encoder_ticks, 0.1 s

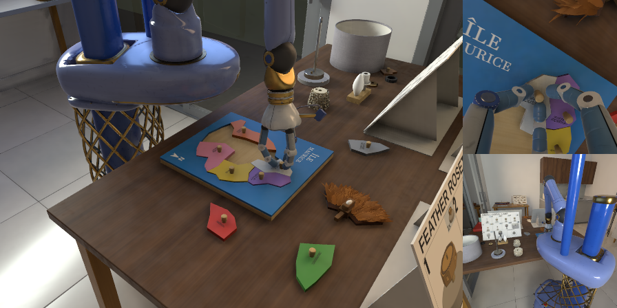R joints 23 43 -12 127 8 -1 80, 377 -252 45, 11 -23 -97, -50 -86 15, 20, tips 0 -18 146, 15 9 146, -16 9 146. Torso joints 591. Base. Camera 369 -1007 602, -13 80 -58, 99 15 0
2306,2532,1909,3495,2145,2032,2956,20,0,-18,146,15,9,146,-16,9,146,591,0,0,2048

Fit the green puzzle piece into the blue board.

2303,2522,1906,3498,2145,2039,2955,23,0,-20,147,17,10,147,-17,10,147,591,0,0,2048
